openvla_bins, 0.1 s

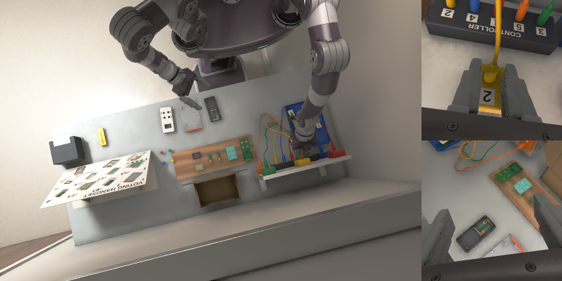R -34 -176 1127, 68 43 60, -30 90 -31, 94. L 374 54 1195, 13 61 78, 97 -24 3, 26. Base. Camera 1396, 1 -9 -100

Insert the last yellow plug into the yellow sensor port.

128 128 128 128 128 128 255 127 122 121 128 128 128 71 128 128 128
